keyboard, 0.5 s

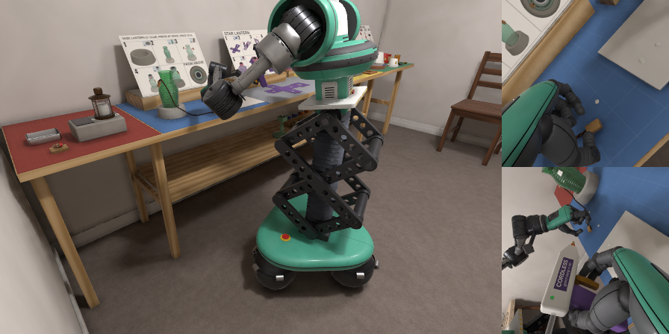R 36 263 1432, 30 4 -95, -86 45 -25, 49, tips 15 15 124, 24 79 126, 7 79 126, -10 41 62, -21 39 56. L -174 379 1250, -1 100 0, 48 0 -88, 15, tips 17 -26 107, 17 -68 108, 7 -43 74, -10 -40 66, -21 -39 59. Base. Camera 1151, 0 49 87, 100 0 0

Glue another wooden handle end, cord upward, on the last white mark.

R> x15 L> f21 w1 thumb 0 0 -1
